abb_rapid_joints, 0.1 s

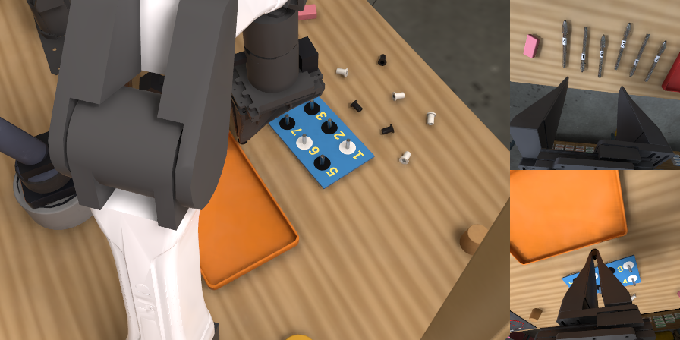R joints 50 17 101 62 90 50, 232 -39 50, -1 -1 -100, 0 100 -1, 7. L joints 0 28 72 83 88 2, 399 293 113, -5 -4 -100, -3 100 -3, 75. Camera 129 -445 659, 14 49 -86, 92 -38 -7
T_ROB_R: MoveAbsJ [50.2,17.0,101.5,62.2,89.7,50.3], vmax, fine, tool0;
T_ROB_R: g_MoveTo 6.9;
T_ROB_L: MoveAbsJ [-0.1,27.8,72.2,82.8,88.0,1.6], vmax, fine, tool0;
T_ROB_L: g_MoveTo 75.0;

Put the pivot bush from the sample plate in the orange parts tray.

T_ROB_R: MoveAbsJ [53.9,11.1,109.6,59.7,89.7,53.9], vmax, fine, tool0;
T_ROB_R: g_MoveTo 3.2;
